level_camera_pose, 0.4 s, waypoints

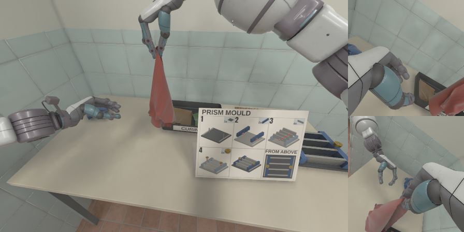R -58 136 506, 0 100 -1, -99 0 13, 0, tips 19 53 153, 30 65 156, 5 63 154. L -249 362 460, 83 47 28, 33 -1 -95, 39, tips 21 -28 153, 30 -87 155, 6 -87 154. Base. Head 6 40. Camera 588, 0 64 77, 100 0 0
R486534377500600499401500513000t500500500i500500500m500500500 L438590365583547528533499405039t500500500i500500500m500500500 B500500500 E500500

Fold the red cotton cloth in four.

R486534377500600500401500512000t505528488i498480491m501492496 Lm500499500
